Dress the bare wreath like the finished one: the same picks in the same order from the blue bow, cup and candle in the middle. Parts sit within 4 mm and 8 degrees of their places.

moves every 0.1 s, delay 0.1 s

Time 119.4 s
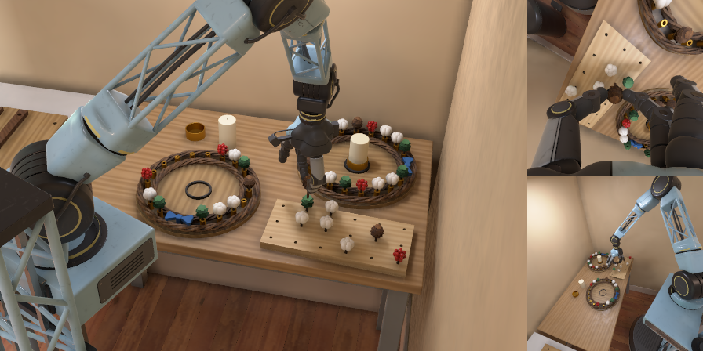C540 R534780586500600500469500595023t500476675i530599674m500522677r470601674e510624513

R455500538e484498532
R455500539e484499533
R454500539e483500533
R454500539i500498500r500499500e483501532
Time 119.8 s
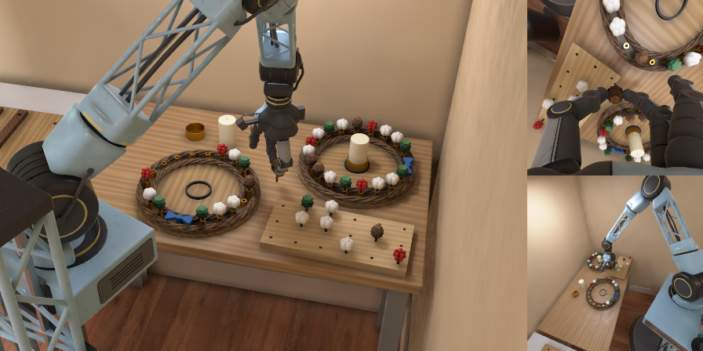C540 R515781602500600500469500595023t500476675i530596676m500522677r470597676e503623527

R454500538e482502532
R454499538e481503532
R454500539r500498501e481505532
R455500539e481506531
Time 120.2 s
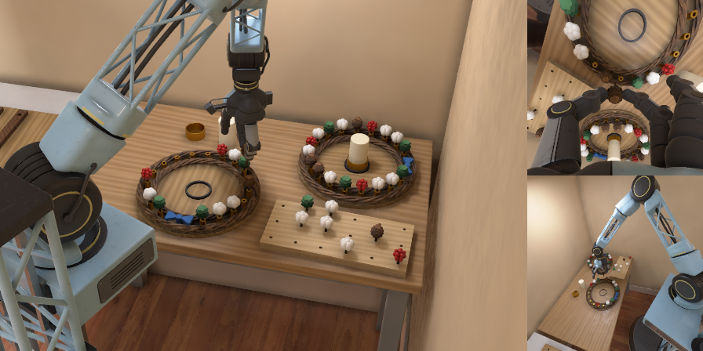C540 R496780617500600500470500595023t500476675i530594676m500522677r470596676e495624540

R455500538e480507531
R455500538e479508531
R454501538e479510531
R455506538e479513533
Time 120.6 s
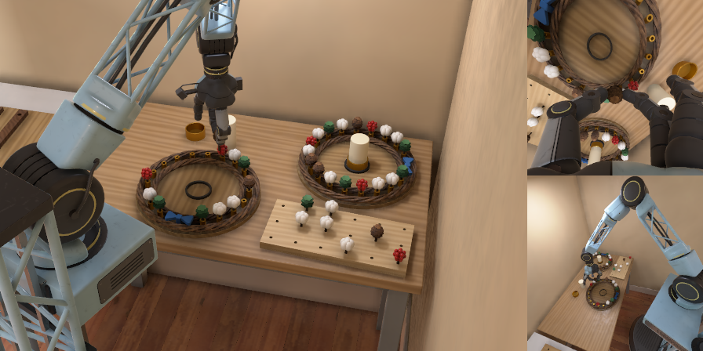C540 R477781633500600500469500595023t500476675i530594676m500522677r470595677e487627553

R457513535e480518534
R466520528e484520531
R477523519e489520525
R490521510e495516516
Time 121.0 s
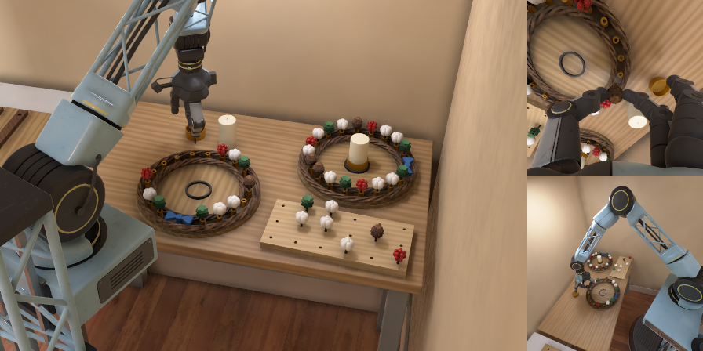C540 R462787646500600499470501595023t500476675i530594676m500522677r470595677e479633566

R496518503e499512510
R500512500e500507505
R500506500e500504503
R500502500e500501501
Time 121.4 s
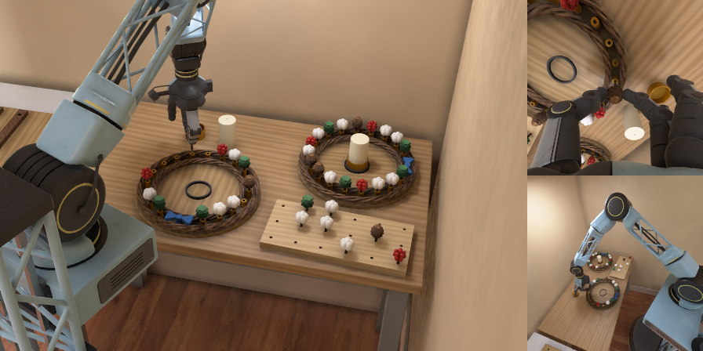C540 R460793648500600500469500595023t500476675i530594676m500522677r470595677e477639572

hold
hold
hold
R500503500
R501506500
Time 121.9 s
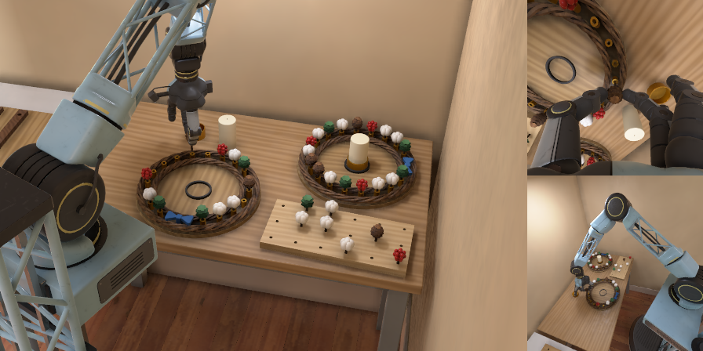C540 R460794648500600500469500595023t500476675i530594676m500522677r470595677e477639572

R500509499
R500510499
R500507499
hold
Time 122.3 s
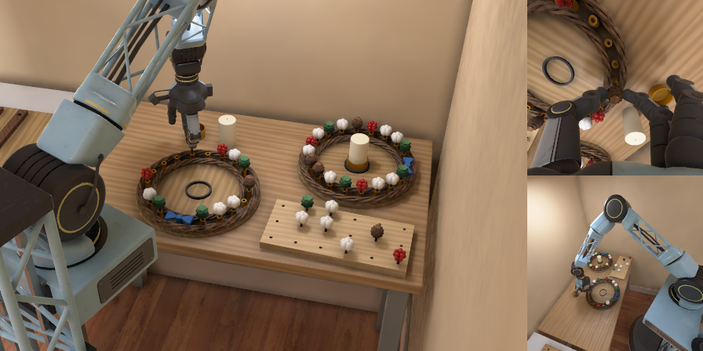C540 R460797648500600500469500595023t500476675i530594676m500522677r470595677e477641573

hold
hold
R500507500t500511496m500483494
R500513500t500501500m500499500
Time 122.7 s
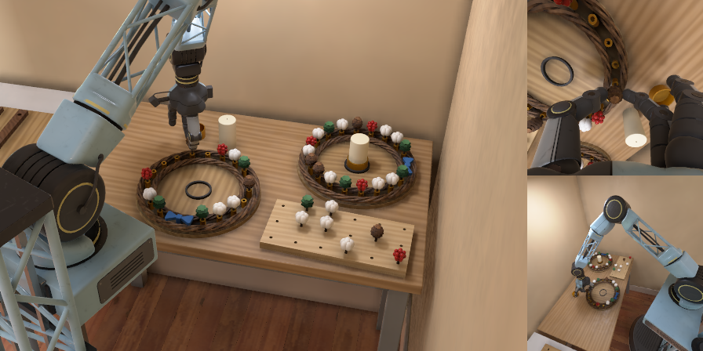C540 R460798648500600500469500595023t500476675i530594676m500522677r470595677e477641573

R500513500t500499500m500501500
hold
Rt500499500
Rt500499500i500502499m500501500r500502499
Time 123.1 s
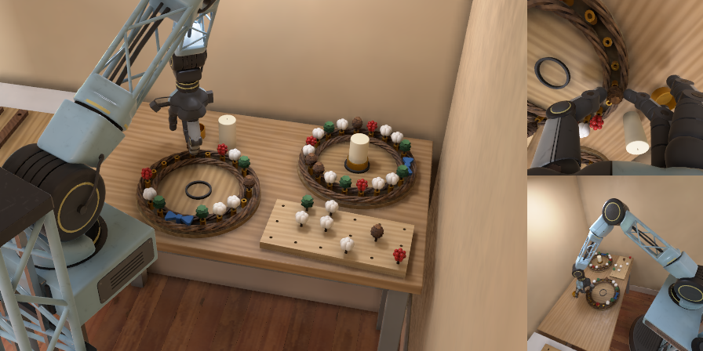C540 R460801648500600500469500595027t500474675i530594676m500524678r470595677e477644575

Rt500495500i500504498m500505500r500504498
R500497499t500491500i500514493m500508500r500516491
R501488499i500522488r500520488
R503480497t500496500i500520488m500504500r500519488
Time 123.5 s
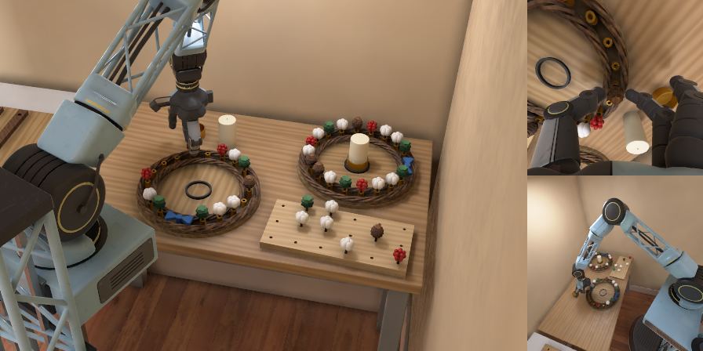C540 R460801648500600500469500595037t500469675i530602672m500529678r470603672e477644575

R512474489i500515490r500515489
R522476479i500510492r500511492e513480475
R533483470i500507494r500507494e520482471
R539492464e522486470
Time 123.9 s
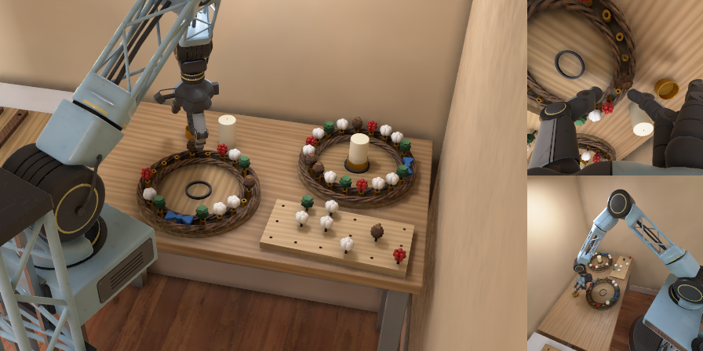C540 R466791642500600501469499595042t500466675i530622660m500532678r470622659e479636568

R541497462r500502498e523489471
R541500461e522491471
R541500461e521492471
R541500461e521493470
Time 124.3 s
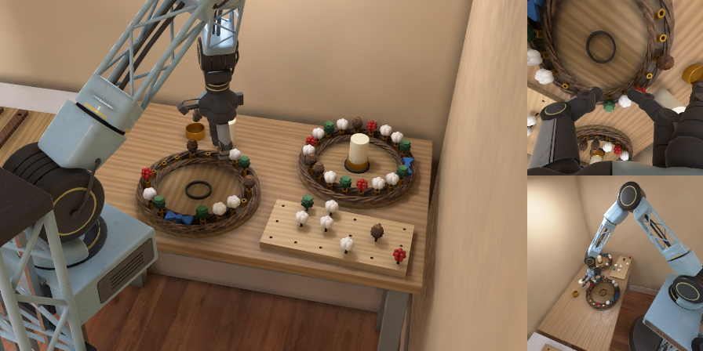C540 R482790627500600501469499595042t500466675i530624657m500532678r470624657e488631556

R542499461e521493469
R542500460e520494469
R542500461e519496469
R541500461e519497468
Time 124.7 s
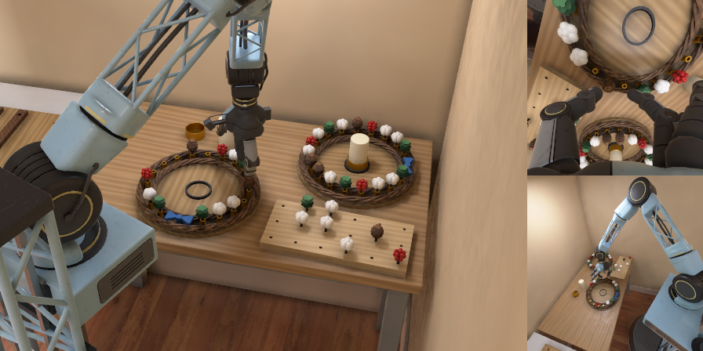C540 R500790611500600501469499595042t500466675i530624657m500532678r470624657e497628544

R541500461e518498468
R541500461e518499468
R541500461e517499467
R541500462e516500467
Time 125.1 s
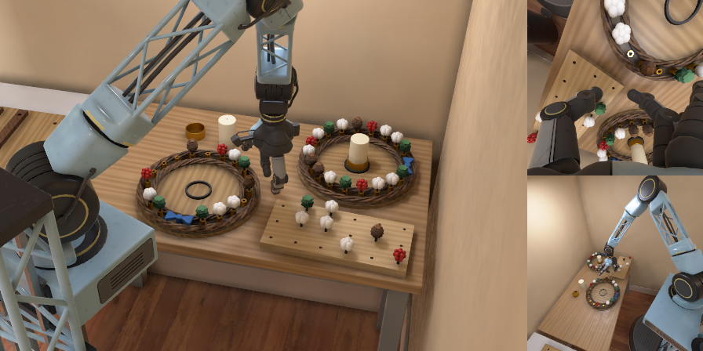C540 R516790595500600500469500595042t500466675i530624657m500532678r470624657e505627530

R535501467e513502472
R528501474e511502478
R520502482e508502485
R514502487e505502491
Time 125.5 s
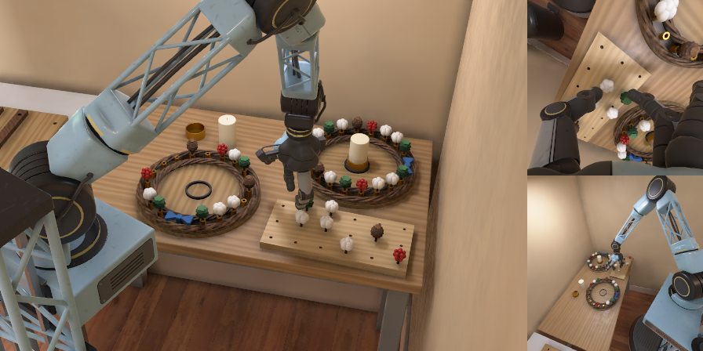C540 R530790582500600500469499595042t500466675i530624657m500532678r470624657e511627518

R508503493e503502496
R503502497e501501499
R501502499
hold
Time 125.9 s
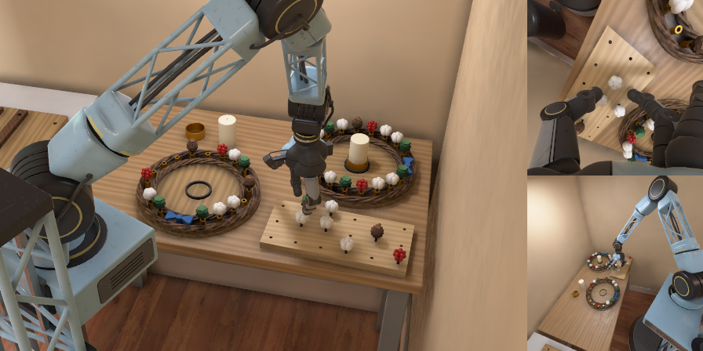C540 R533791580500600500469500595042t500466675i530624657m500532678r470624657e513628515

R500500500
hold
R500501500
R500511500
R500521500
R500528500
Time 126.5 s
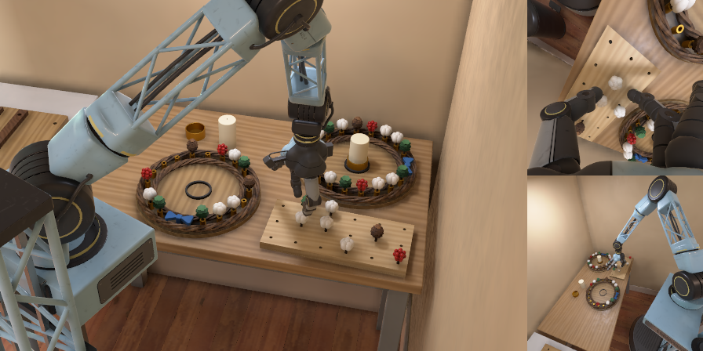C540 R533793579500600500469500595042t500466675i530624657m500532678r470624657e513629516

R500527501
R499520500
R499512500
hold
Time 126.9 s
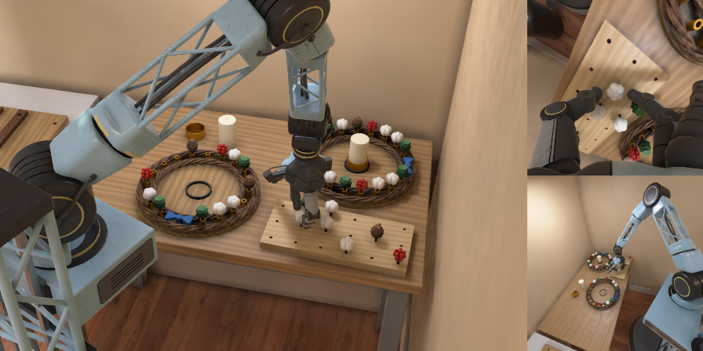C540 R533803580499600500469500595042t500466675i530624657m500532678r470624657e516636521

R500501500
hold
R500500500
Rm500499500
R500500500t500504500m500496500
R501501501
Rm500496500
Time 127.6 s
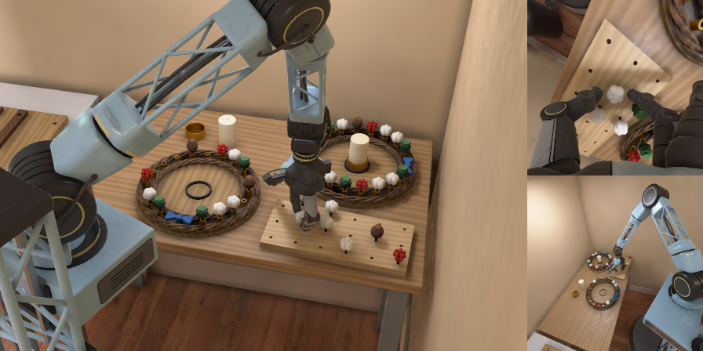C540 R533805580500600500469500595041t500466675i530624657m500531678r470624657e516637522

R500500500t500504500m500496500
Rt500504500m500496500
R500498500m500496500
R500492500t500499500m500499500
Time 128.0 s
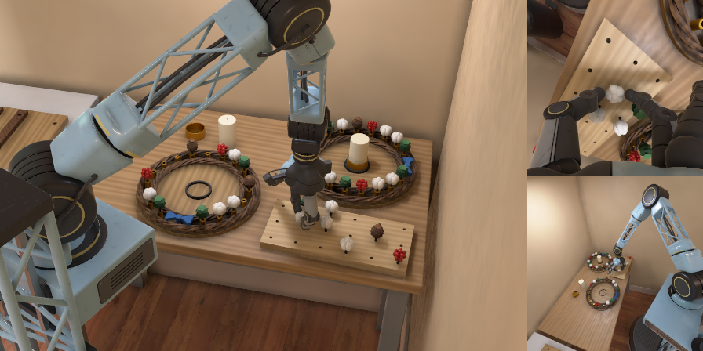C540 R533805580500600500469500595032t500471675i530624657m500526678r470624657e516637522

R500484500t500507498i500497503m500487496r500497503
R498473502t500515495i500493506m500475490r500493506
R495466505t500522492m500467485e489479487
R487462515t500522492i500492506m500469486r500492506e485478493
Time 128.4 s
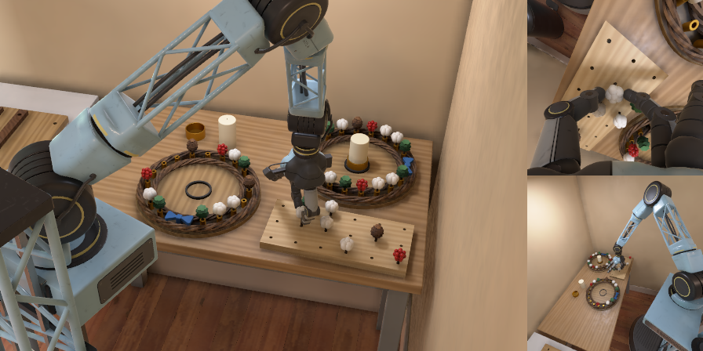C540 R533799580500600500469500595028t500472675i530622659m500524677r470622659e514633520

R478465524t500522492i500492506m500468486r500492506e483480502
R469475534i500492506r500492506e482487515
R465487538i500492505r500492505e484494524
R464496540i500492505r500492505e486500530
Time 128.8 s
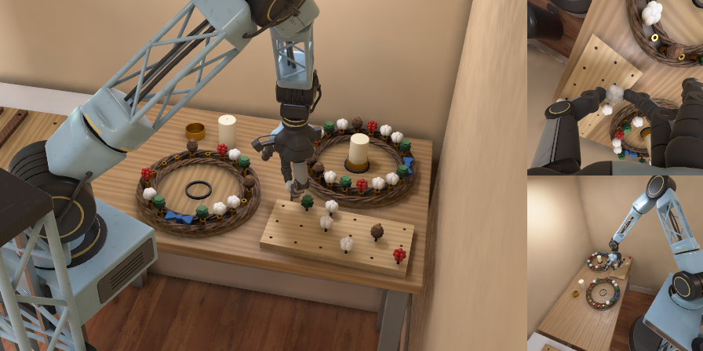C540 R525785589500600500469500595027t500473675i530613667m500523677r470613666e507624520

R463499541i500492505r500492505e486502532
R463500541i500492505r500492505e486504532
R463500540i500493504r500492505e486505532
R463500540e485506531
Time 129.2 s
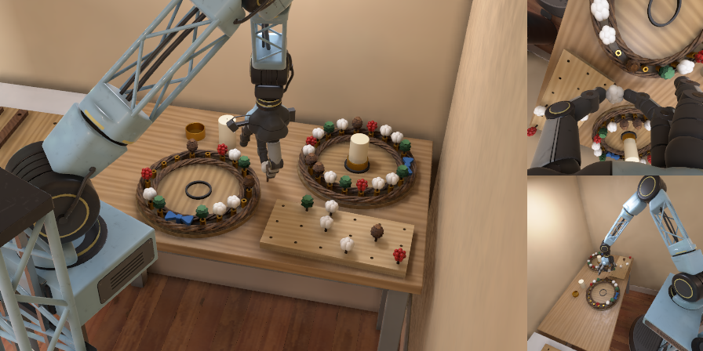C540 R510784605500600500470500595027t500473675i530603673m500523677r470604672e501625533

R463500540e484507531
R463500541e484508530
R463499541i500498501r500500499e484508530
R464500540e483509530
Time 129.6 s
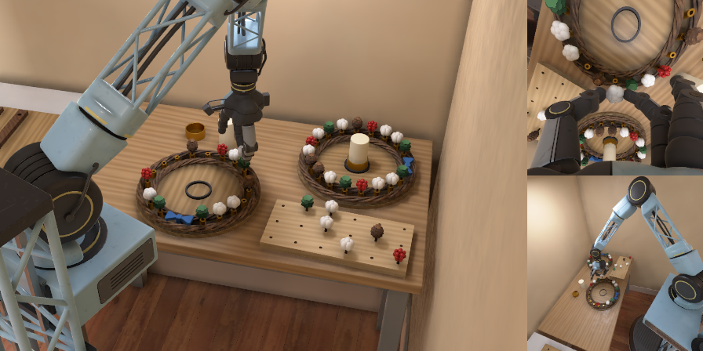C540 R495784622500600500469500595027t500473675i530599675m500523677r470598676e495628546

R464501540e482511530
R464505540r500497501e483514531
R465509538e484517531
R472515531e487518528
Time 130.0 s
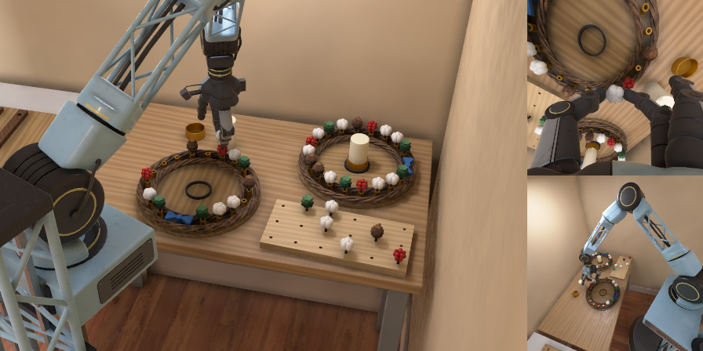C540 R480785638500600500469500595027t500473675i530598676m500523677r470598675e488633558

R480519521e490518523
R490518511e495514515
R496515504e499511509
R499510501e500506504
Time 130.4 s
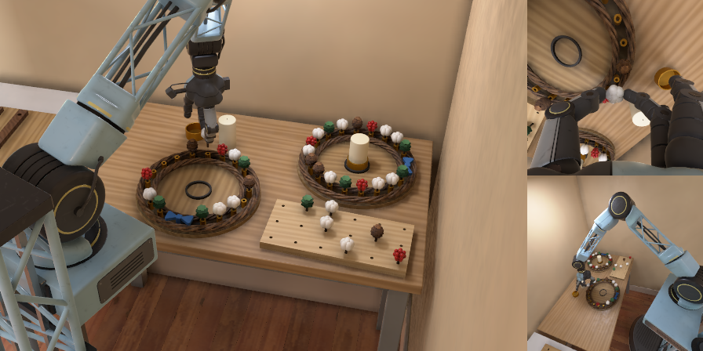C540 R471792648500600499469500595027t500473675i530598676m500523677r470595676e483640568

R500506500e500503502
Re500501501
hold
hold
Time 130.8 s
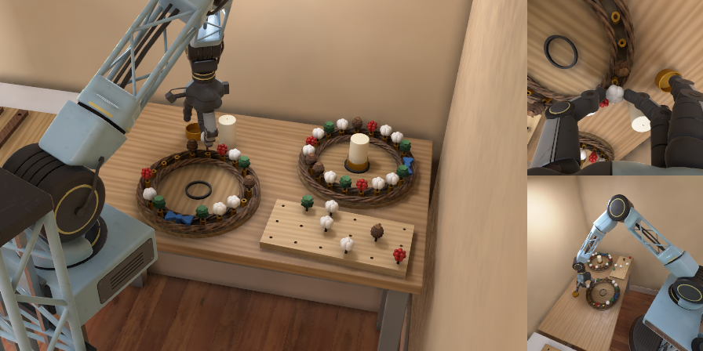C540 R470795648500600500469500595027t500473675i530598676m500523677r470595676e483642570

R500500499
hold
hold
R501503501
R501506501
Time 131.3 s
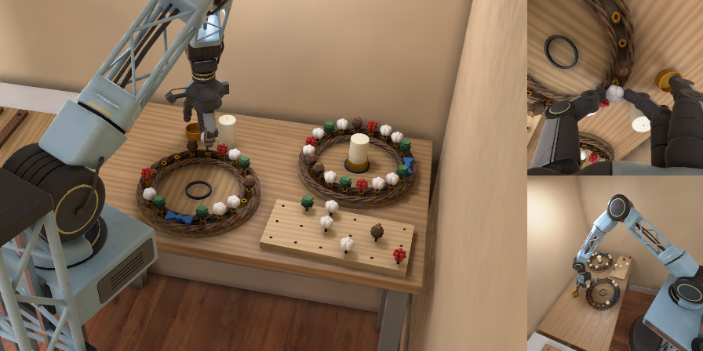C540 R470795648500600500469500595027t500473675i530598676m500523677r470595676e483641569

R500509501
R500509500
R500506500
hold
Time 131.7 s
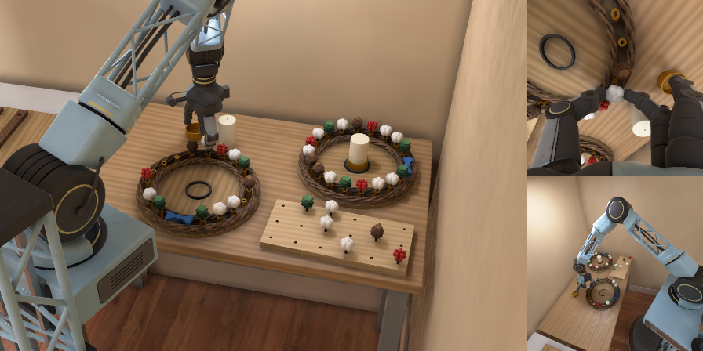C540 R471798648500600500469500595027t500473675i530598676m500523677r470595676e483644571

hold
hold
R500507500t500511496m500483494
R499513499t500499500m500499500
R499513499m500501500
